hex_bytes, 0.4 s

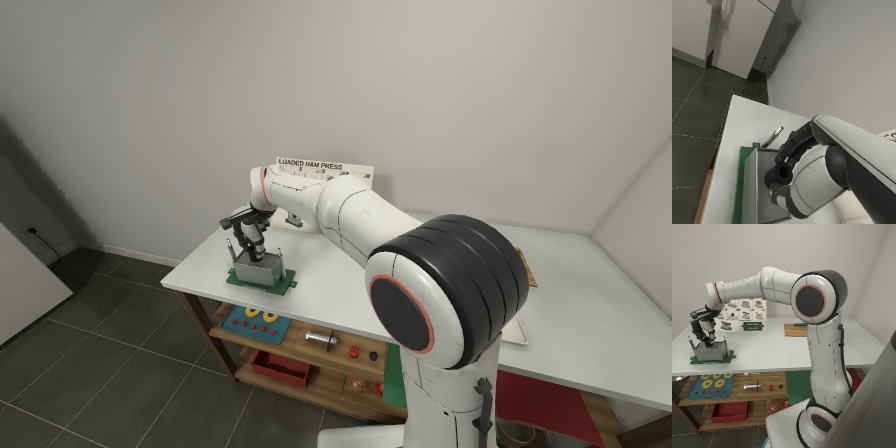R -253 491 542, 0 100 -1, -72 0 70, 31, tips 21 40 176, 33 93 178, 8 93 177, -14 61 79, -31 60 72. Base. Camera 625, 0 59 81, 100 0 0

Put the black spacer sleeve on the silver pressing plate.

7FB7F7882800800800E08800800800800800800800800800800800800800800800800800800
